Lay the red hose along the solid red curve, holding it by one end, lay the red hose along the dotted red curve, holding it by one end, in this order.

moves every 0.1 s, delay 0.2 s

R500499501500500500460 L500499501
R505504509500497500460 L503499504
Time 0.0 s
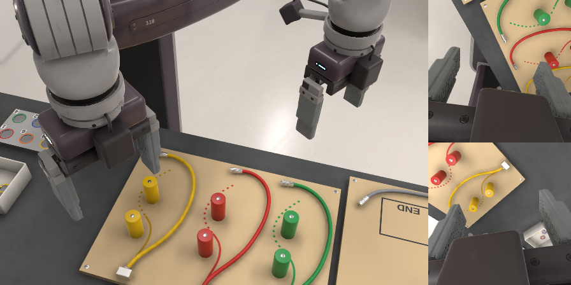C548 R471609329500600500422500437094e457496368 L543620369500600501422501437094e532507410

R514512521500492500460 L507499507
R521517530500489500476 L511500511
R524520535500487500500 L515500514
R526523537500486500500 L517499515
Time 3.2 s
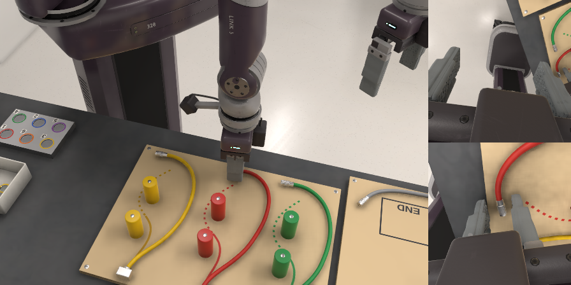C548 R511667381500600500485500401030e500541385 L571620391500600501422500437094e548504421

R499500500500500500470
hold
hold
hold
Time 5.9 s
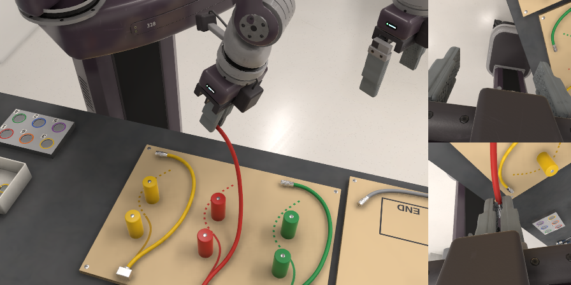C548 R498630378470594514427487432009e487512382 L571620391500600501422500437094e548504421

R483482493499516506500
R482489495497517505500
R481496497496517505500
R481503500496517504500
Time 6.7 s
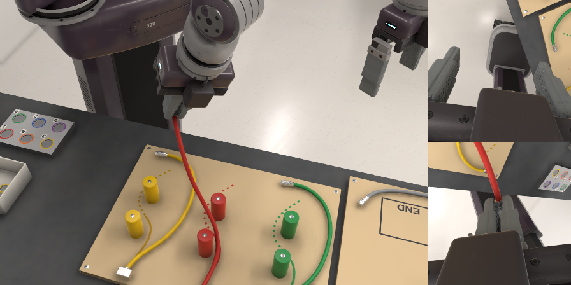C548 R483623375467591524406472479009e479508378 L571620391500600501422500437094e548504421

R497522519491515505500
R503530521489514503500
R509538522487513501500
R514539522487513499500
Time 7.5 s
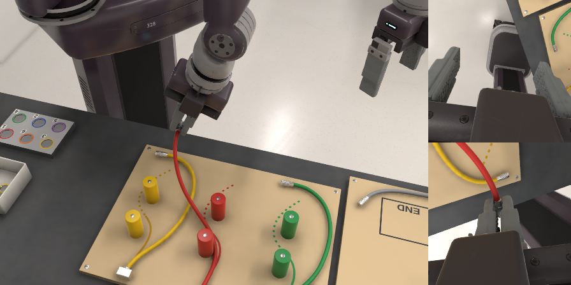C548 R487648390465593510411464527009e496526387 L571620391500600501422500437094e548504421

R531517503493516493500
R532514498495516493500
R533513494496516493500
R534512491496516492500
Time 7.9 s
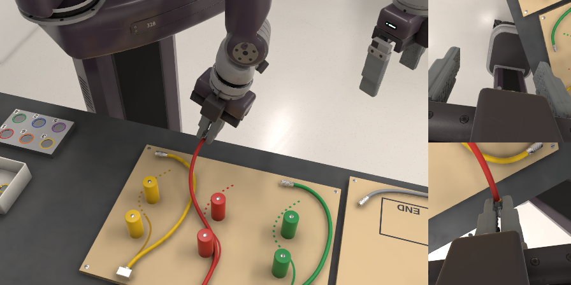C548 R501658393475597504419477555009e504535393 L571620391500600501422500437094e548504421

R533511489496516491500
R533510487496516491500
R531508486496515491500
R527506487497512492500
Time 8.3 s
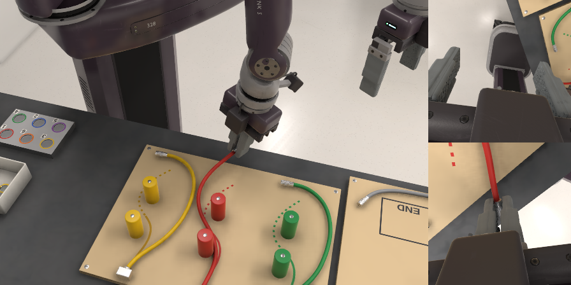C548 R515664388487599503434489574009e506541390 L571620391500600501422500437094e548504421

R521504489498509493500
R515502492499507494500
R510501494499505496500
R505500497499503498500
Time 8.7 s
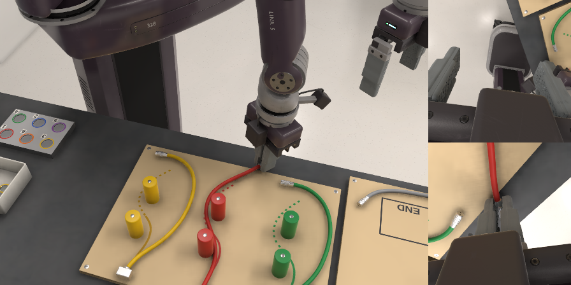C548 R526667383497600501447498585009e507543387 L571620391500600501422500437094e548504421

R501499499
hold
hold
R499499500500500500510
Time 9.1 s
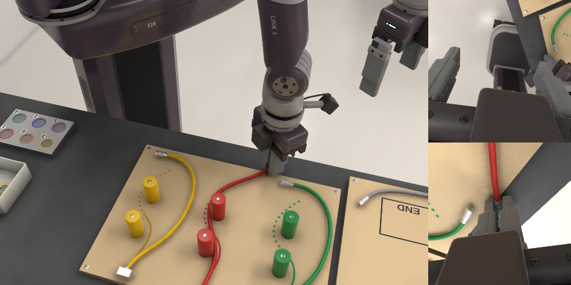C548 R528667382500600500451500587009e508544387 L571620391500600501422500437094e548504421

hold
hold
hold
R499498501
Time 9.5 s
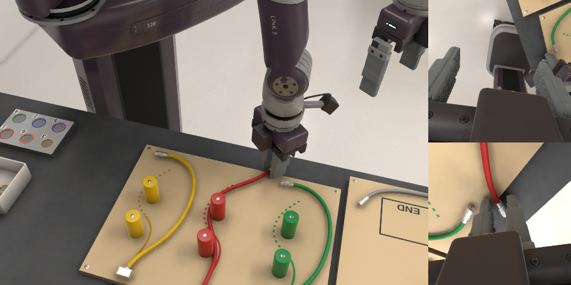C548 R528667382500600500451500587019e508544387 L571620391500600501422500437094e548504421

R499489501
R499477500
R500465496
R500457491500500500540
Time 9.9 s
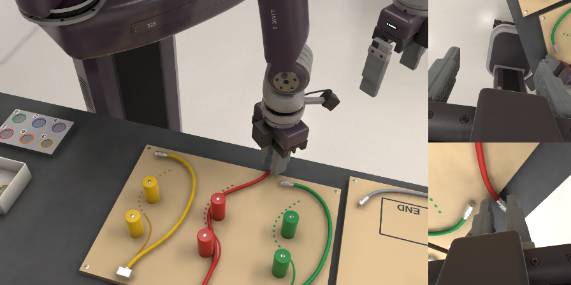C548 R529662382500600500451500587019e506539388 L571620391500600501422500437094e548504421

R501456487500500500540
R502461485500500501540
R501476490500500501511
hold
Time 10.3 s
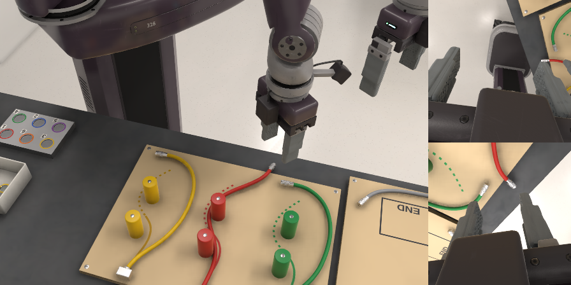C548 R529644377501600500451500587059e499525386 L571620391500600501422500437094e548504421

hold
hold
hold
hold
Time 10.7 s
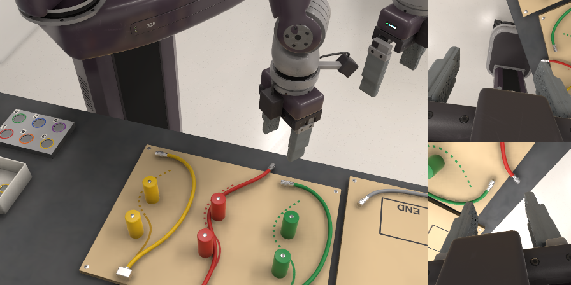C548 R529642376500600500451500587060e498523386 L571620391500600501422500437094e548504421

hold
hold
hold
hold
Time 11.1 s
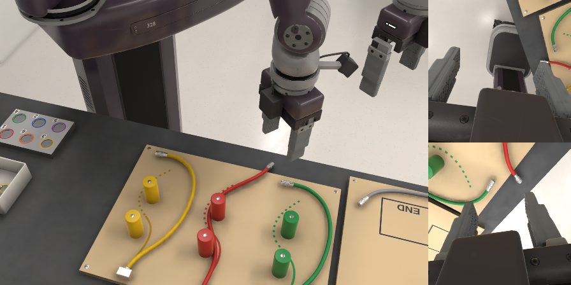C548 R529642376500600500451500587060e498523386 L571620391500600501422500437094e548504421

hold
hold
hold
hold
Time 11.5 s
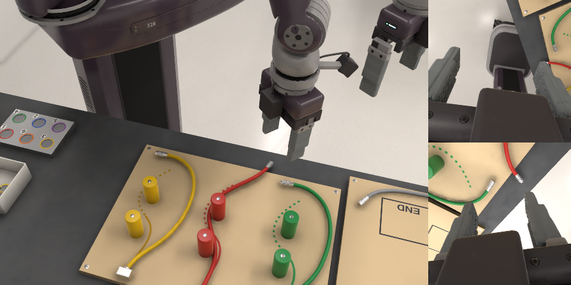C548 R529642376500600500451500587060e498523386 L571620391500600501422500437094e548504421

hold
hold
hold
hold
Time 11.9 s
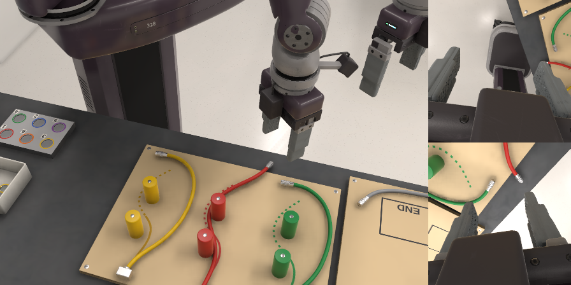C548 R529642376500600500451500587060e498523386 L571620391500600501422500437094e548504421

hold
hold
hold
hold
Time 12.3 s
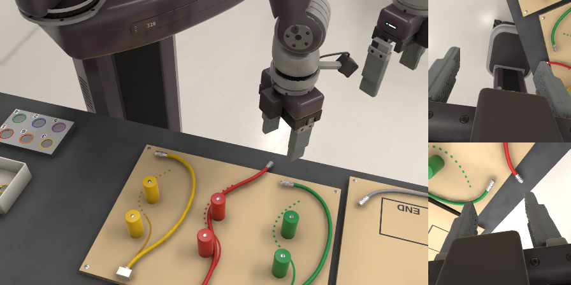C548 R529642376500600500451500587060e498523386 L571620391500600501422500437094e548504421

done
